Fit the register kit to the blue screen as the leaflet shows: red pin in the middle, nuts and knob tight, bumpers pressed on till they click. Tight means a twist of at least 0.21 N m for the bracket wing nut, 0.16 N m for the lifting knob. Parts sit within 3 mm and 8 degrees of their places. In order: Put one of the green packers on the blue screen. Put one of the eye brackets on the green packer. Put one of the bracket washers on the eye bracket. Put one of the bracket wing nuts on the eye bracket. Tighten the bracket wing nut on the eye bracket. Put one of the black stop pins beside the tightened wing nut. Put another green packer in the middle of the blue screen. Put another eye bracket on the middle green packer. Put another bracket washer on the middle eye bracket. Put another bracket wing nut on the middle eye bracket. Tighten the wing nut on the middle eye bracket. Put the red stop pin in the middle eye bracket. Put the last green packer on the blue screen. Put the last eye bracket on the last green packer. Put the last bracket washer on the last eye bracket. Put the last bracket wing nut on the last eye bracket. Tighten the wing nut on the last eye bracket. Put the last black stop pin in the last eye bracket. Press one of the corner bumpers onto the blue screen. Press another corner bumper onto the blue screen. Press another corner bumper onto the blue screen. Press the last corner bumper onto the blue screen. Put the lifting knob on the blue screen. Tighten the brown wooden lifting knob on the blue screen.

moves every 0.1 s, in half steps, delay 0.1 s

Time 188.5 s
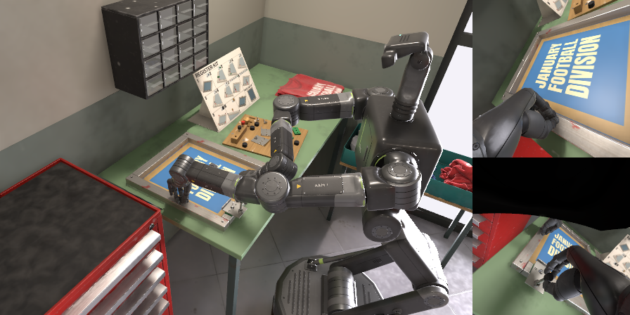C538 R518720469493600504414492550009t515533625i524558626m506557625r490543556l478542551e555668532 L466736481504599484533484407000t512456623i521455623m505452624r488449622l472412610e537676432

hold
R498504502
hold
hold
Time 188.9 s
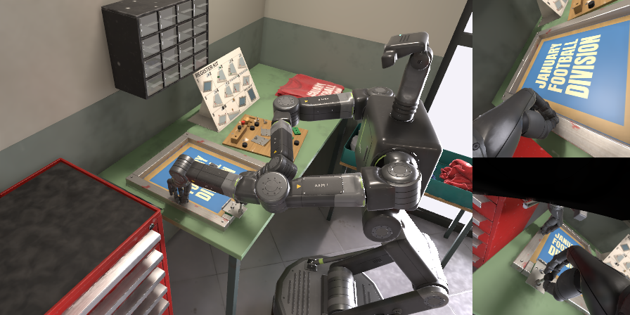C538 R518721469493600504414492550009t515534625i524558626m506558625r490543556l478542551e555668532 L466736481504599484533484407000t512456623i521455623m505452624r488449622l472412610e537676432

hold
R496510499
R496518499
R498524500
R498524502
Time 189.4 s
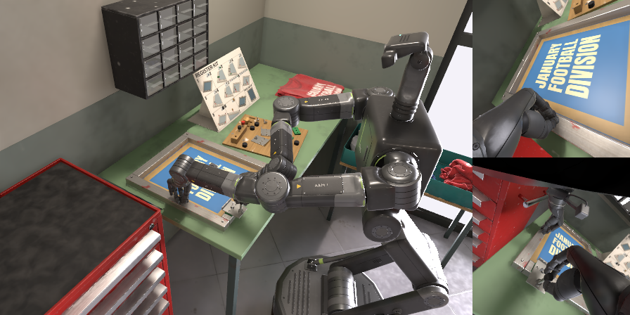C538 R518723469493600504414492550009t515534625i524558626m506558625r490543556l478542551e555669532 L466736481504599484533484407000t512456623i521455623m505452624r488449622l472412610e537676432

R498526502
R496526501
R496526499e506526499
R496522499e506530499
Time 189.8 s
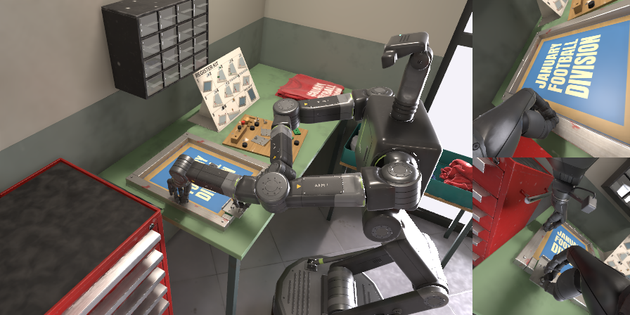C538 R518728469493600504414492550009t515534625i524558626m506558625r490543556l478542551e556672532 L466736481504599484533484407000t512456623i521455623m505452624r488449622l472412610e537676432

R498518500
R498512502
hold
R498504500
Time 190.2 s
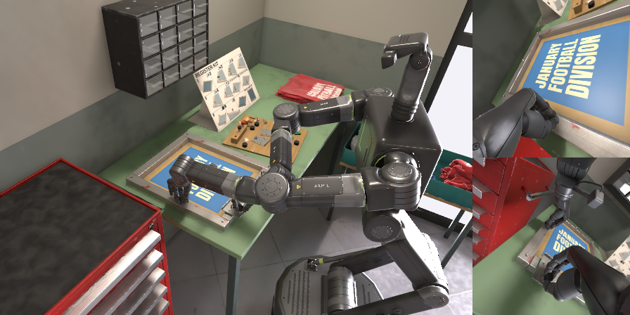C538 R518731469493600504414492550009t514534625i524558626m506558625r490543556l478542551e556676532 L466736481504599484533484407000t512456623i521455623m505452624r488449622l472412610e537676431

hold
hold
Rt501506498i499495498m500498499
Rt500499500i500499500m500499500
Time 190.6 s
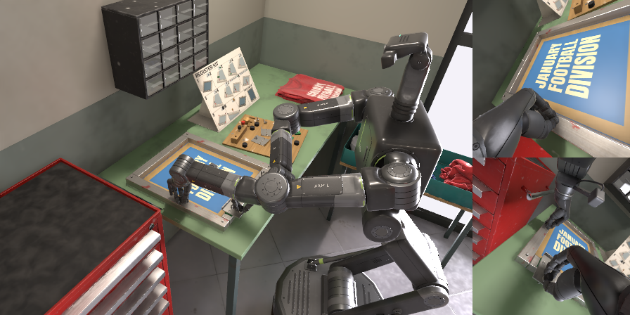C538 R518731470493600504414492550009t514534625i524558626m506558625r490543556l478542551e557676532 L466736481504599484533484407000t512456623i521455623m505452624r488449622l472412610e537676431

Ri500501500m500501500
Rt500498500i500502500m500502500
Rt500498500i499502500m500503500
Rt500497500i500502500m500503500
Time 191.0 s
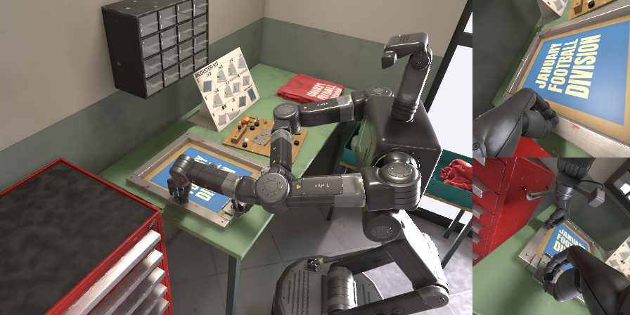C538 R518731469493600504414492550013t514532625i525560626m506559625r490543556l478542551e557676532 L466736481504599484533484407000t512456623i521455623m505452624r488449622l472412610e537676431

Ri500503500m500504500
hold
Ri500503500r500499502l500499501
Rt501500500i499501500r500498504l500498503
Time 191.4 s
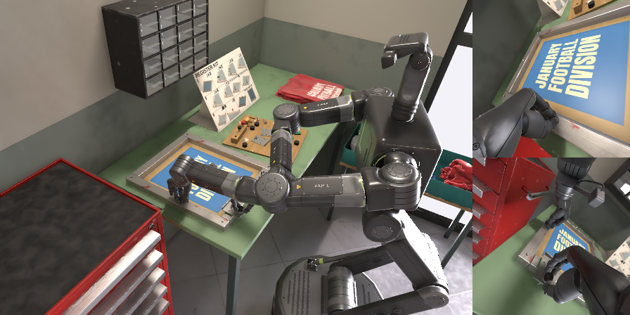C538 R518731469493600504414492550019t514529625i525563626m506563625r490543556l478542551e557676532 L466736481504599484533484407000t512456623i521455623m505452624r488449622l472412610e537676431

R496500501r500497505l501498506
R496496501r500499506l501499503
R496492501l500500502
R498486500r500500504l500500502
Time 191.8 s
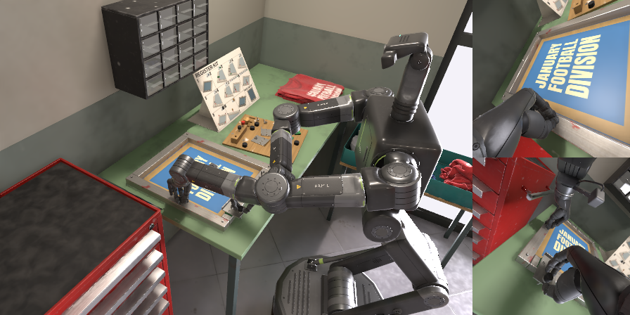C538 R518731469493600504414492550020t515529625i524564626m506564625r490540561l479540556e557676532 L466736481504599484533484407000t512456623i521455623m505452624r488449622l472412610e537676431

R498476500t500501500
R498460500r500500502
R498460502r500500501l500500501
R496476501l500500501
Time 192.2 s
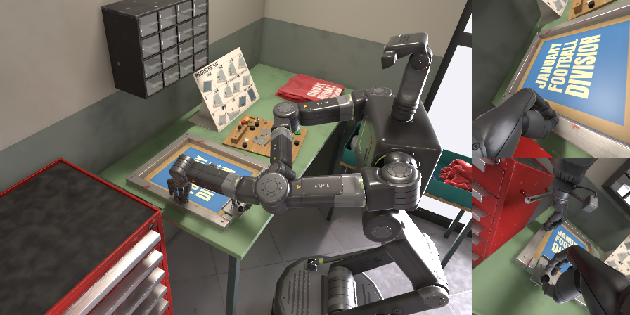C538 R518726469493600504414492550019t515530625i524564626m506564625r490540565l478540558e556674532 L466736481504599484533484407000t512456623i521455623m505452624r488449622l472412610e537676431

R496494501
hold
Rl501499501
hold
Rt500495501i500506501m500496498
Rt500483502i498520502m499485485
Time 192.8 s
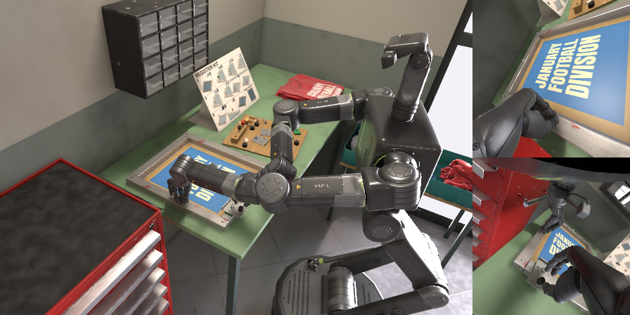C538 R518723469493600504414492550019t515530625i524564626m506564625r490540566l479539559e556673533 L466736481504599484533484407000t512456623i521455623m505452624r488449622l472412610e537676431

Rt500469501i496532500m499479468
Rt500464498i493534497m500487460
Rt500473496m501497468
Ri495510497m501500482
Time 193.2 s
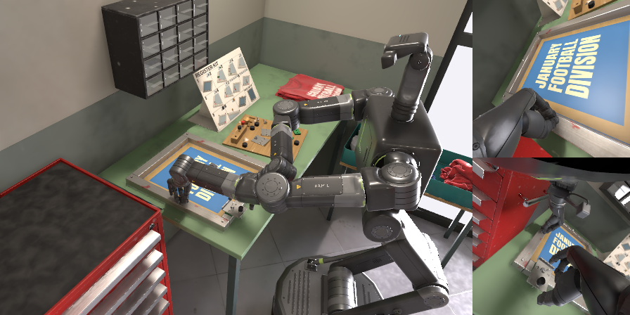C538 R518723469493600504414492550053t515502626i520595627m505544594r490540566l479539559e556673533 L466736481504599484533484407000t512456623i521455623m505452624r488449622l472412610e537676431

Rm501499492
Rm500498496
hold
Rt500502501i500499500m500500499
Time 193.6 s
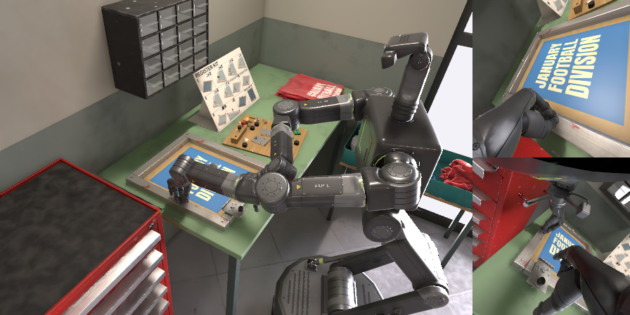C538 R518723469493600504414492550072t515488623i515605624m506544575r490540566l479539559e556673533 L466736481504599484533484407000t512456623i521455623m505451624r488449622l472412610e537676431

R503500515500506500500t500511502i500494502
R513500537500514500500t500516501i500489501
R527502570498526498500t500514499i500485498e501488549
R538502599498536498500t500510494i500489496e499458569
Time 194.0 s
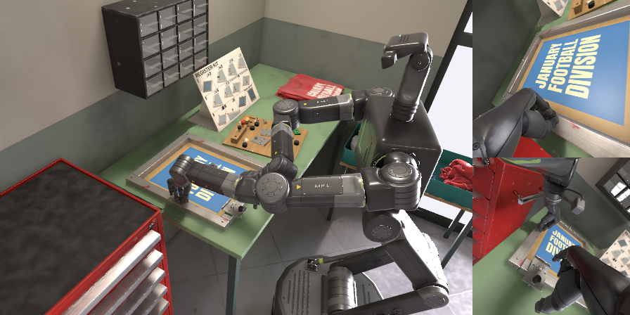C538 R519723474493600505417492554054t515500625i515596626m506544574r490540566l479539559e556674534 L466736481504599485533484407000t512456623i521455623m505451624r488449622l472412610e537676431

R548500621498544498500t500509488i500490489e499430579
R554500633498548498500t501510484i501489484e504416582
R556500639499550496500t501510487i501489487e513414588
R556500639499552496500t500504497i500498499e522422586
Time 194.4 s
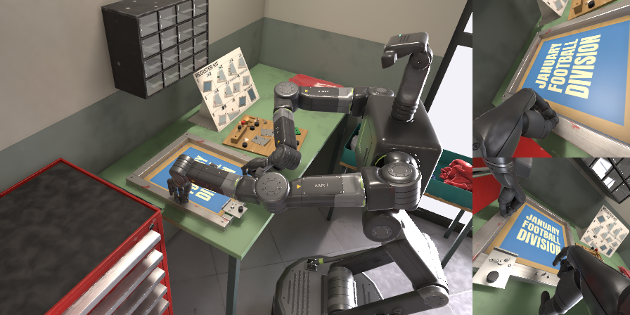C538 R529723496495600504435493576033t516513611i516579611m506544574r490540566l479539559e556663549 L466736481504599484533484407000t512456623i521455623m505451624r488449622l472412610e537676431

R558500642499554496500t501512497i501491499m500500497r500500498l500500498e530422585
R558500642499554496500t500502499i500498498m499500500r500500501l500500501e541440594
R556500639499552496500t500501498i500500496m500500501r500500501l500500501e552468600
R556500639499552496500t500498499i500500498r500500501l500500501e566490611
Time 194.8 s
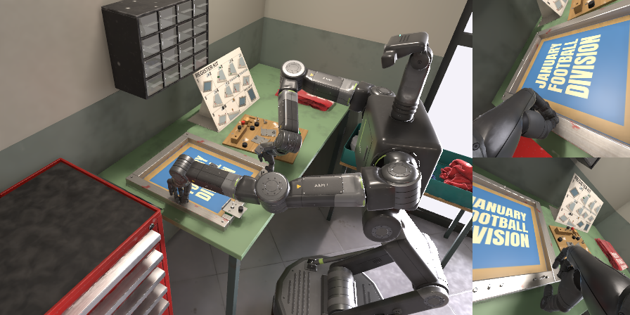C538 R541723523498600504464496593022t516522607i516573608m506544573r490540566l479539559e562649566 L466736481504599484533484407000t512456623i521455623m505451624r488449622l472412610e537676431

R556500639498552498500i500500499e578498611
R557500637498550498500i500499500e591500609
R557502635498550498500e601502601
R557500635498550498500e612498595
